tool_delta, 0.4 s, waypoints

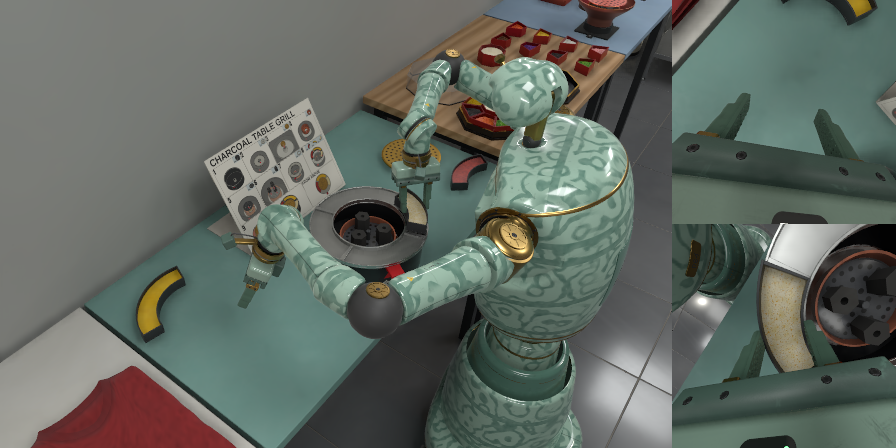R 202 991 1174, 5 98 -18, -97 0 -23, 49. L -189 983 888, -40 92 4, 11 0 99, 81. Base. Camera 1130, 0 67 74, 100 0 0

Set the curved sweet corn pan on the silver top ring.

R498500510500500500490 L500500500 B500500500
